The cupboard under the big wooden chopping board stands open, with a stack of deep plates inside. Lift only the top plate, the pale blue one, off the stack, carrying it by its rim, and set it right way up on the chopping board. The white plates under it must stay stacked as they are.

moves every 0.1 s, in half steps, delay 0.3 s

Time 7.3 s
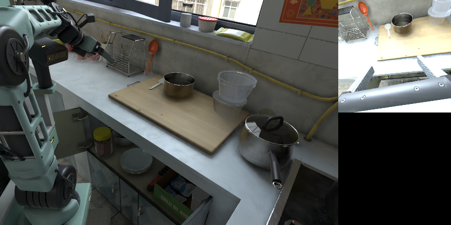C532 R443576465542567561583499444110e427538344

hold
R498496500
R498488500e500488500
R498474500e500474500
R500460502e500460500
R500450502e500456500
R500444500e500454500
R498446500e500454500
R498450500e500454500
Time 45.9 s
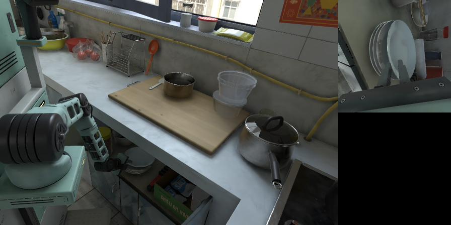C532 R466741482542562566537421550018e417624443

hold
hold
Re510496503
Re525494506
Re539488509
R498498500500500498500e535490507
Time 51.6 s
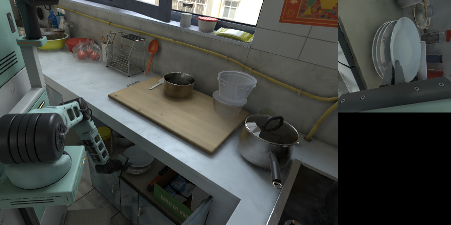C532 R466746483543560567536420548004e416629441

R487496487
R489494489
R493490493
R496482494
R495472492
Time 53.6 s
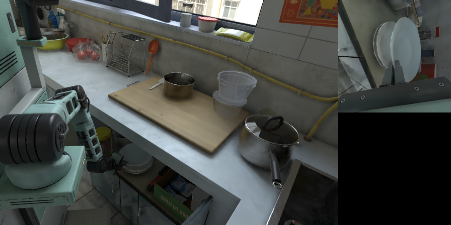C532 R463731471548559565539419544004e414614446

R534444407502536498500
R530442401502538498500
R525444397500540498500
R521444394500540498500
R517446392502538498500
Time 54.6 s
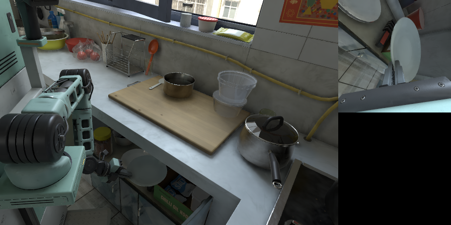C532 R475706425576559526558420513004e421596449

R491440420500540498500
R493434436500540498500
R494428452500538498500e538416495
R495422468500538498500e541400486
R499414484500538498500e538380477
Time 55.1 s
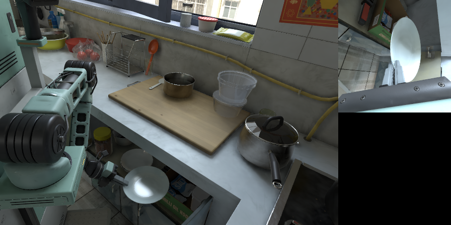C532 R474692403581559499559420493004e427584449

R504404500500538498500e535364461
R507396511500536498500
R513392517500532498500
R524392522500526498500
R537398529500512498500
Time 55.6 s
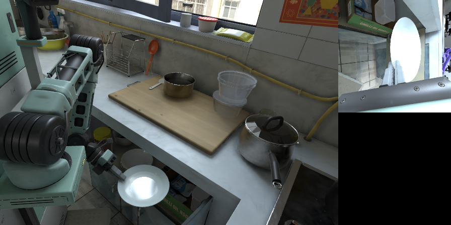C532 R474672398576559472554420474004e438553442

R547404538500498498500
R551416558500484498500
R551430578500472496500
R544444595500466496500
R539452605500464496500
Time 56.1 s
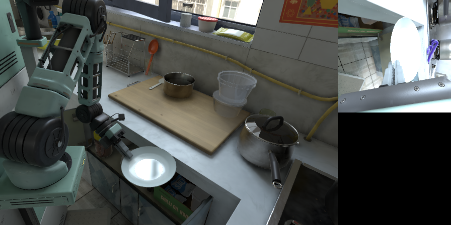C532 R482647405571560464551420467004e444525422

R536458611500462498500
R534466614500462498500
R532474614500462498500
R532482616500460496500
R530492618500460496500
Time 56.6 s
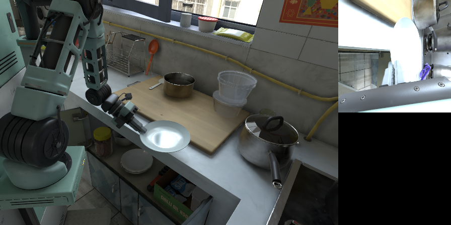C532 R493635430579560487558420484004e444517414

R530502616500462498500
R527512608500464498500
R524522598502466498500
R519530581502472498500
R516532565502478498500
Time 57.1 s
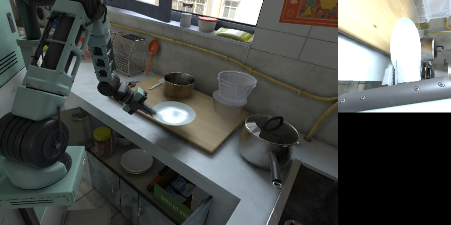C532 R500632455580559510559420502004e447519415

R510530549500484498500
R507526536500488498500
R504518522
R503510512502496500500
R501504506
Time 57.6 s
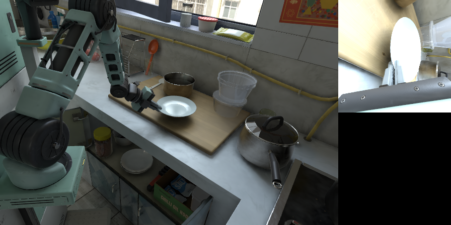C532 R505639474576559528557419515004e451527422

R498500502
R496498500500500496500
hold
hold
R500498500
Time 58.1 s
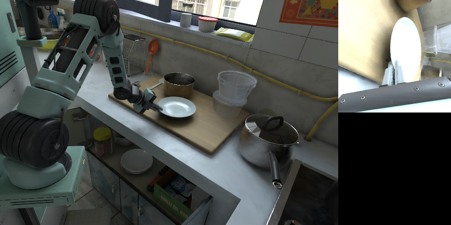C532 R506642478574559531557420517004e453530424

R500502500
R500506500
R498510498
R498510498
R498508500
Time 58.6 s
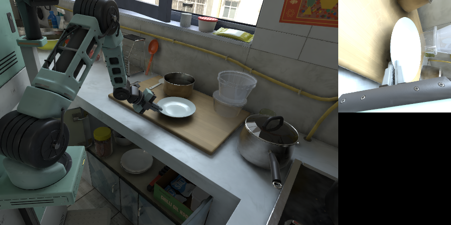C532 R506643478575559531557419517004e453531425

R500508500
R500508500
R498510498
R498496498
hold
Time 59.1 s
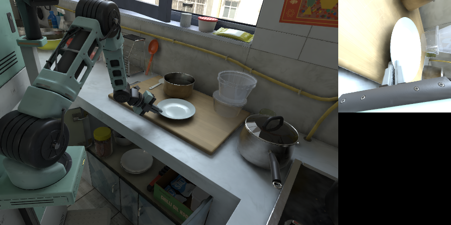C532 R506645478575558531556419517004e453533426

hold
hold
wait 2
R498498500
R498500500
hold
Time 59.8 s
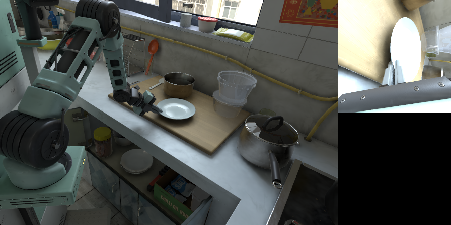C532 R506645478575559531557419517004e453533426

hold
R500500500500500502510
hold
hold
hold
hold
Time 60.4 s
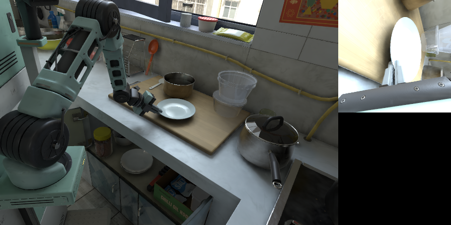C532 R506645478575559530557419517004e453532426

hold
R494494497
R483486493
R471474488
R461466485498498502500
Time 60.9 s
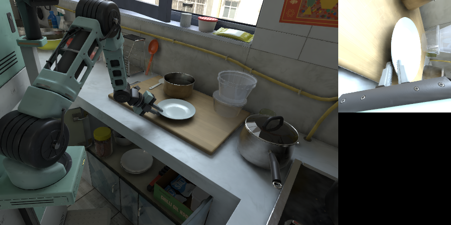C532 R506645478575559531557420517014e453533426

R452452482497498508536
R448434480493500517500
R454424482492502523540
R469424487490502523540
R483438491492500521540
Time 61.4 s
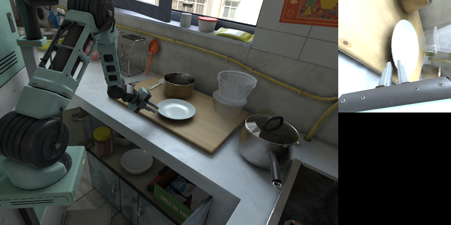C532 R498637474572562530559422519014e448522418

R492456497493500515540
R496476498497500508540
R498490500498500504527
hold
hold
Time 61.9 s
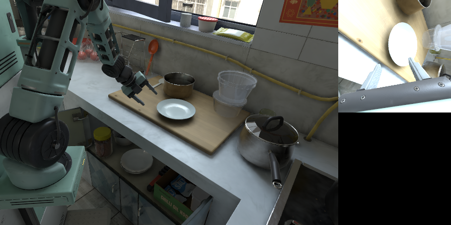C532 R492623472562574526571433523083e446512406

hold
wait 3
R498500498
hold
hold
hold
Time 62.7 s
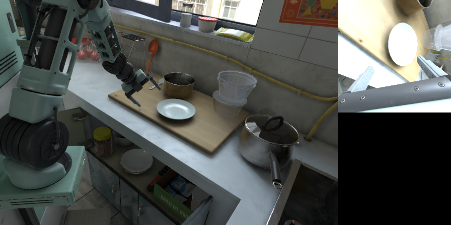C532 R492622472560576525572435523110e446511405

hold
hold
hold
hold
hold
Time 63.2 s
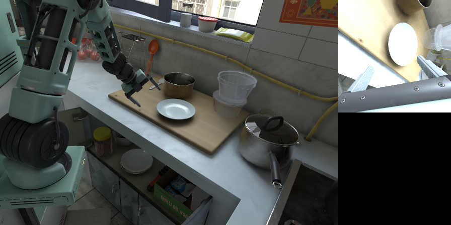C532 R492622472560576525572435523110e446511405

hold
hold
hold
hold
hold
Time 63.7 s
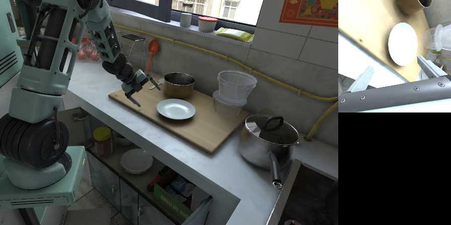C532 R492622472560576525572435523110e446511405

done
